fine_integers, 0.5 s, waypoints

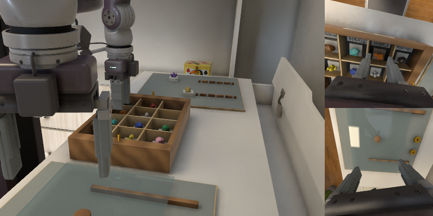R 341 -480 171, 0 0 -100, 96 27 0, 94. L 253 -26 75, 1 0 -100, 0 100 0, 40. Base. Camera 519 -747 361, -19 91 -37, 98 22 2
34143,-48023,17147,18961,25019,34,9400,25251,-2556,7549,48,31357,-5,3973,0,0,0

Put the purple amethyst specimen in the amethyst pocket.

34098,-48037,17159,18958,25012,27,9400,26084,4445,11102,-3860,31156,74,3973,-17,12,0
